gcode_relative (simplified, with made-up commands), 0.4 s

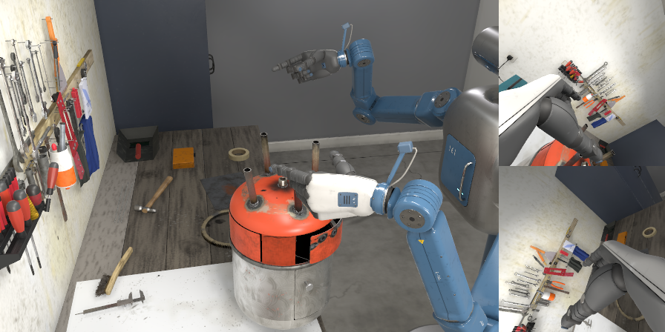R 645 -422 686, 89 44 -12, 41 -88 -25, 93, tips 22 -14 176, 22 139 179, 9 62 106, -14 57 94, -30 55 85. L 739 302 684, 25 -96 -6, -97 -26 2, 93, tips 22 14 176, 22 -139 179, 9 -62 106, -14 -57 94, -31 -55 85. Camera 966 1280 1218, -9 -88 -47, -99 11 -3

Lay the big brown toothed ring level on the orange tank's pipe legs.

T1 G91 G1 X27.8 Y3.0 Z-32.2 A-1.0 B3.7 C0.8 S72.5
T1 M100 (thumb) 0.2 14.1 0.4
T1 M100 (index) 0.1 -11.7 -0.1
T2 G91 G1 X-27.1 Y-38.4 Z18.7 A8.1 B-9.1 C-1.3 S72.8
T2 M100 (thumb) 0.2 -14.2 0.4
T2 M100 (index) 0.0 11.1 0.0
